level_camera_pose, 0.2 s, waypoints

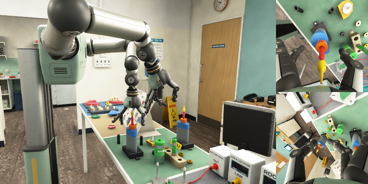R 131 179 801, 43 87 24, -90 44 2, 27, tips 0 -23 145, 23 103 129, 0 22 147, -23 102 129. L -30 343 1000, 0 100 0, 99 0 -17, 98, tips 0 58 145, 23 -101 130, 0 -58 147, -23 -100 132. Base. Camera 525, 0 17 98, 100 0 0
R533545450543587524410544502027t500500500i500500500m500500500r500500500 L493586500500600500599500483098t500500500i500500500m500500500r500500500 B500500500

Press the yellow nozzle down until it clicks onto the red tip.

Ri500499500r500499500 L492586500501600500599499483112t500507500i500498498m500494500r500496496
